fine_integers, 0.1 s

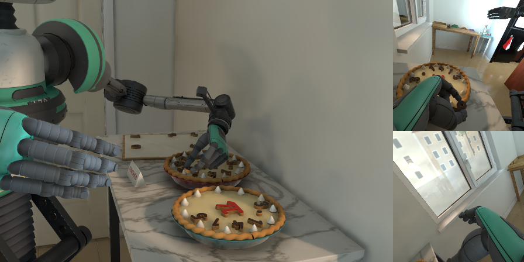R 420 -284 327, 35 85 -39, 93 -35 7, 96, tips 15 -12 123, 21 106 124, 4 106 125, -13 107 122, -28 104 102. L 353 264 107, -50 -53 -68, -73 68 1, 9, tips 16 -31 124, 15 -66 125, 6 -44 64, -10 -42 57, -22 -42 52. Base. Camera 704 -654 473, -34 90 -27, 93 36 3
41993,-28416,32673,-18012,-13048,-12570,9600,1495,-1202,12307,2111,10564,12424,395,10632,12533,-1254,10667,12163,-2813,10436,10223,35255,26396,10724,9420,-21598,4032,919,1603,-3082,12410,1549,-6573,12529,644,-4428,6440,-991,-4247,5740,-2198,-4162,5221,0,0,0

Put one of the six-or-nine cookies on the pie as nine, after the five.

41981,-28429,32676,-18000,-13049,-12573,9600,1492,-1200,12307,2112,10562,12425,393,10631,12533,-1256,10666,12164,-2814,10435,10224,36906,22486,10362,6818,-22657,2860,0,1670,-3840,12204,1644,-5798,12348,637,-4372,6507,-999,-4235,5798,-2169,-4165,5219,2,-9,1
